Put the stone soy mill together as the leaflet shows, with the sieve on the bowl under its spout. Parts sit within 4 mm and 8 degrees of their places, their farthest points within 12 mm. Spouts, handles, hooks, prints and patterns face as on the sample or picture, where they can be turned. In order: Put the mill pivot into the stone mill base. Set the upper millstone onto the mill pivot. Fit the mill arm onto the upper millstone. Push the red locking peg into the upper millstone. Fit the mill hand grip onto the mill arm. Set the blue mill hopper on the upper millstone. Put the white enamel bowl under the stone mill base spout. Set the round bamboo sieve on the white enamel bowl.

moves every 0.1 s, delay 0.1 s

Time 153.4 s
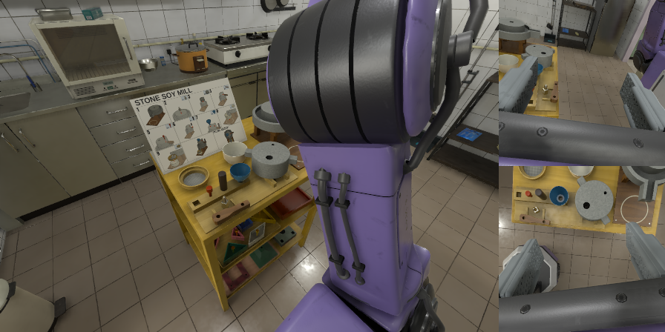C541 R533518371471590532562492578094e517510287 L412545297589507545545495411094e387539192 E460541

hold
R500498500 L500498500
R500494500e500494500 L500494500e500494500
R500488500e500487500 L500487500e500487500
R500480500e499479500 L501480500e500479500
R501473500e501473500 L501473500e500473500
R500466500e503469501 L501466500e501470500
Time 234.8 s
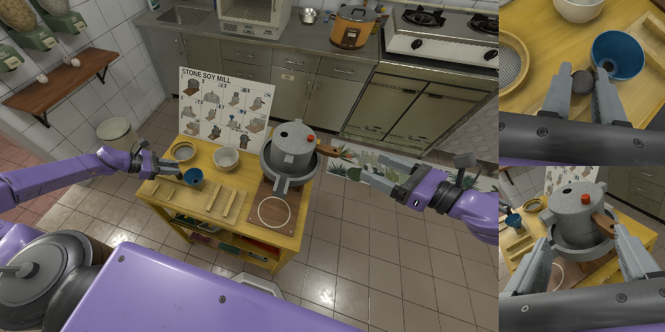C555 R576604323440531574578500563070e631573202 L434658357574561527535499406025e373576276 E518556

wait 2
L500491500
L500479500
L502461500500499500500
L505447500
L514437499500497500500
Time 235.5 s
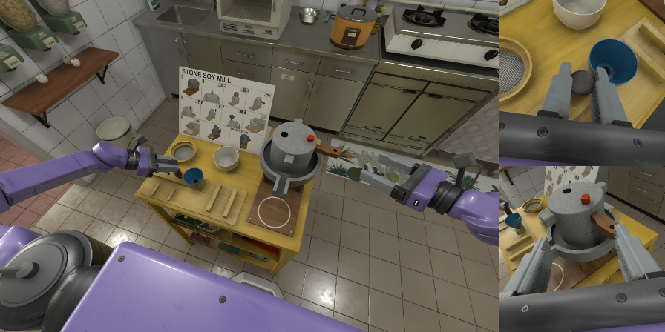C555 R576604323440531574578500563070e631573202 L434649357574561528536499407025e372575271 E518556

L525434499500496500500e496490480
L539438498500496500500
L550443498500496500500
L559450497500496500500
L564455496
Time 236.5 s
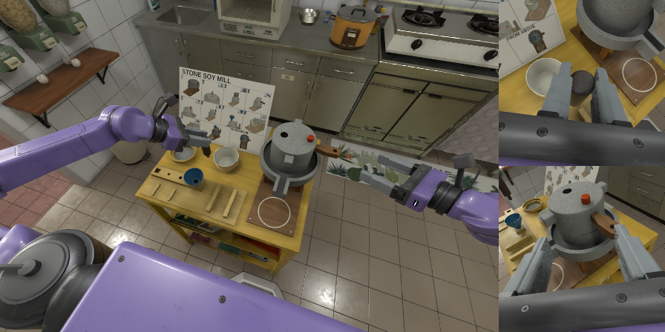C555 R576604323440531574578500563070e631573202 L471614355571562534543500410025e372572275 E518556

L573471495500497499500
L573472494e530502562
Re500502499 L574473495500497499500e538502563
L574475495501497499500e546500564
L575476496501496499500e553498563
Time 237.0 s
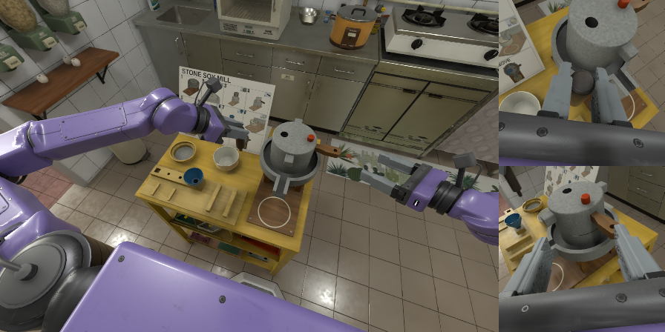C555 R576604323440531574578500563070e631573202 L499603352570562536546499411025e382572297 E518556

L575478496e560497559
L576480496500496499500
L576482497500496500500
L577485498500496500500
L577489500500496500500
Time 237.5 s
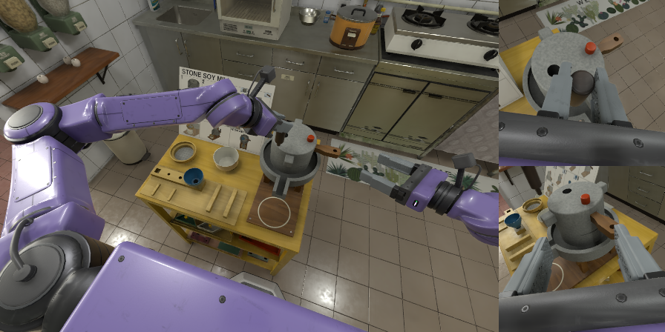C555 R576604323440531574578500563070e631573202 L531595351568562540551499414025e410570323 E518556

L577493501500495500500
L577499503500494500500
L576505505501494500500
L571514508501493500500
L562523510501494499500
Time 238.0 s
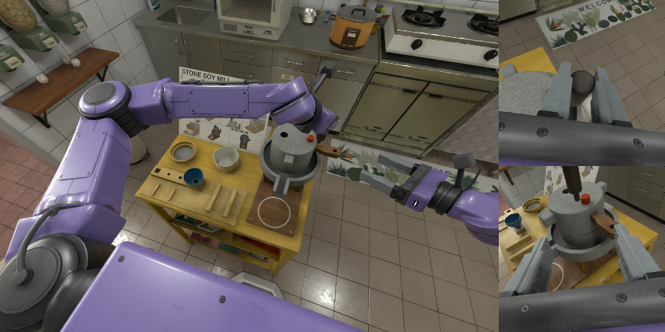C555 R576604323440531574578500563070e631573202 L560594352565562544556500417025e440567331 E518556

L545529509500495499500
L527530507
L511523504500498500500
hold
hold
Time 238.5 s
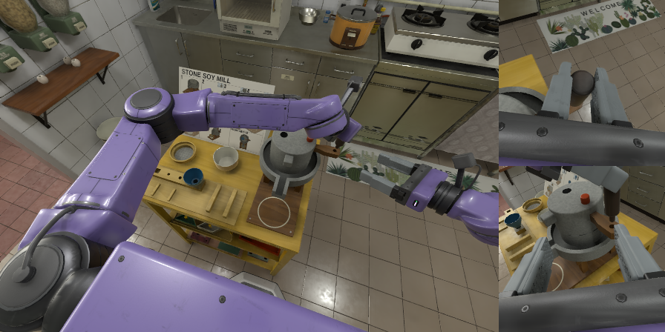C555 R576604323440531574578500563070e631573202 L572604354563561547560499420025e453571330 E518556

hold
L500501500
hold
hold
hold
L499503500
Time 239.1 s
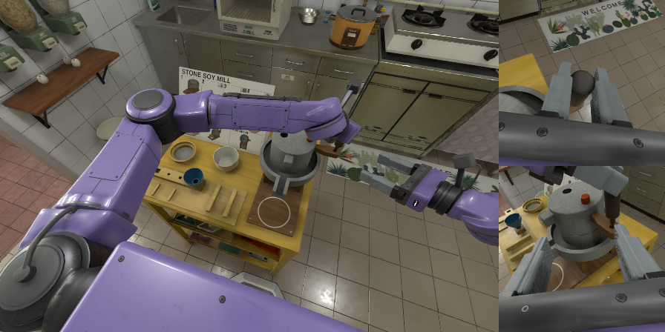C555 R576604323440531574578500563070e631573202 L572604355563561547560499420025e453571330 E518556

L499506500
L499510500
L500511500e498509500
L500513500e498511500
L500514500
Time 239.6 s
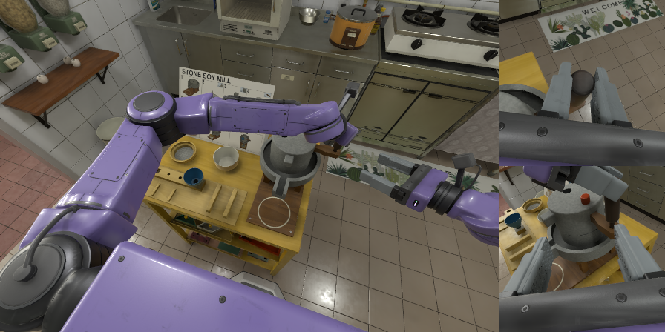C555 R576604323440531574578500563070e631573202 L572607355563561548560499420025e453573330 E518556

L500513500500500500500
hold
L500512501
hold
hold
hold
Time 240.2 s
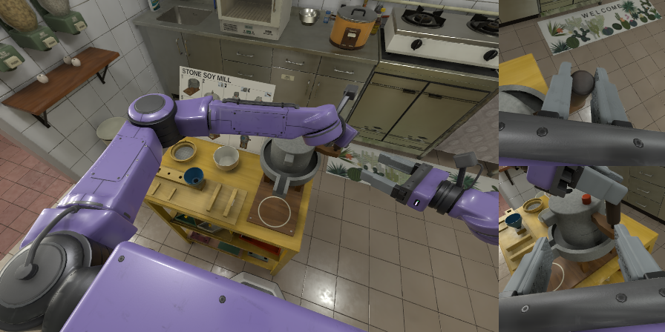C555 R576603323440531574578500563070e631573203 L572607355564559548560500420025e453574331 E518556

L502513502498508503500
L503515502497516504500
L504516501497523504500
L503516501497526503500
L503516500498527502500
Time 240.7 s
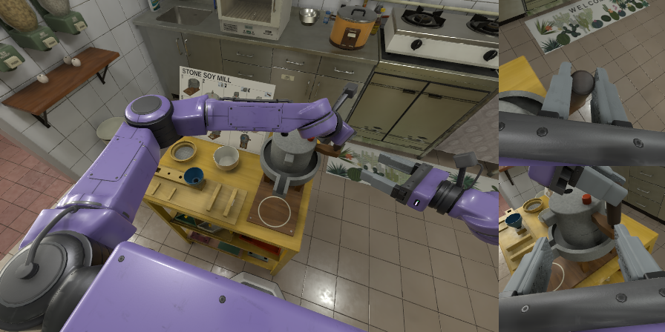C555 R577603323440531574578500563070e631573203 L573608355571561535544500410025e450575331 E518556

L502517499498527502500
L502517499499527502500
L502518499499525502500
L502518500499512502500
L501518502499496503500
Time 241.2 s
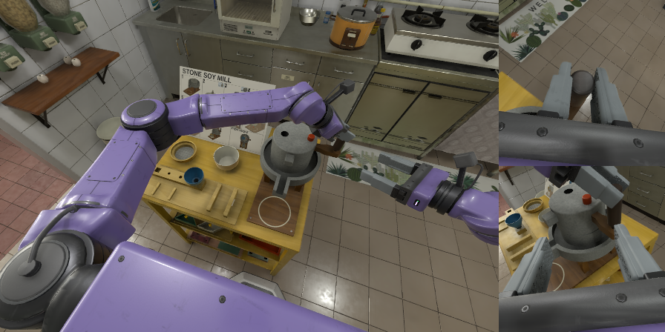C555 R577603323440531574578500563070e631573203 L573609354579561511513500401025e448578331 E518556

L501519504499483503500
L501519505498476503500
L500519505498473502500
L500518505497473502500e514499499
L499518505497472502500e516503498
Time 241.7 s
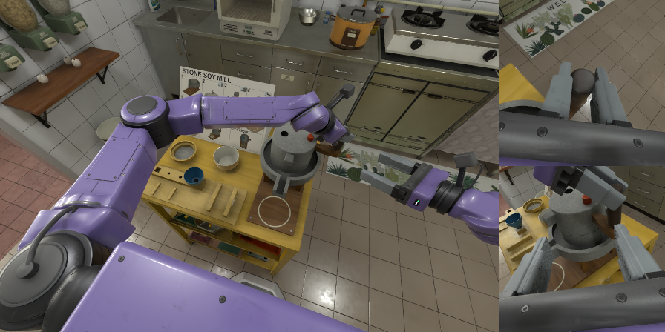C555 R576603323440531574578500563070e631573203 L573610355573561531538501408024e449575332 E518556

L499518505497473502500e518501498
Re500498500 L499517504497479502500e516502498
Le512503498
Re500498500
Le505504499
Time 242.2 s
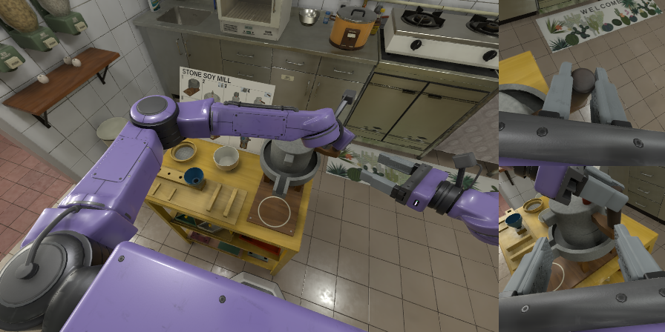C555 R576604323440531574578500563070e631573203 L572612356564561547559501420024e454575331 E518556

hold
hold
hold
L501515501498507502500
L502515501498513502500
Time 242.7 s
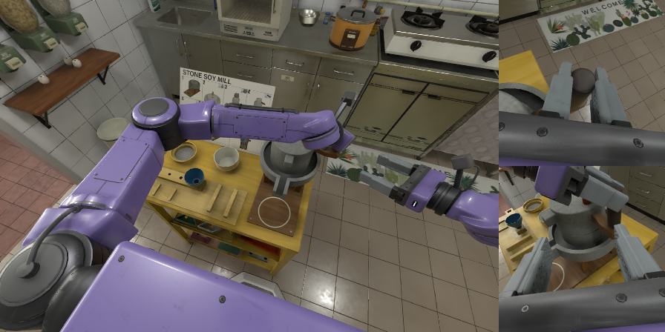C555 R577605323440531574578500563070e631573203 L572612356564561547559500419024e454576331 E518556

L501516502498507502500
L500516503497496502500
L500515503498490502500
hold
hold
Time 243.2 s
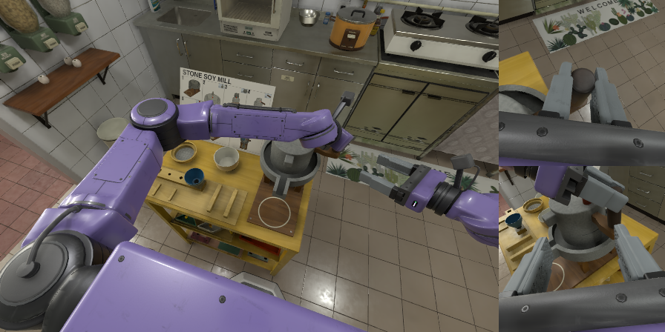C555 R576605323440531574578500563070e631573203 L572612356564560547559500419024e453576331 E518556

hold
hold
hold
L501515501497507503500
L502516501497515503500
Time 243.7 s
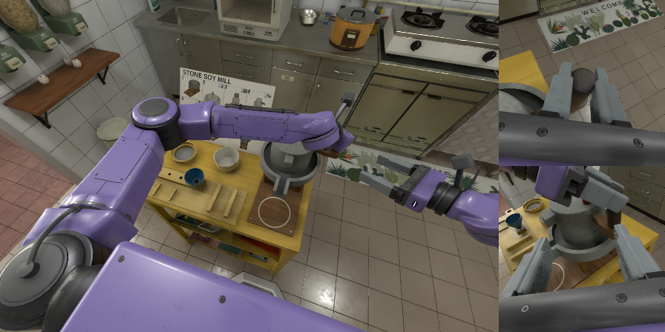C555 R577605323440531574578500563070e631573203 L572612355564560547559500419024e454576331 E518556

L502516500498523503500
L502516499498526502500
L502516499498527502500
L502516499499527503500
L502516499499528503500
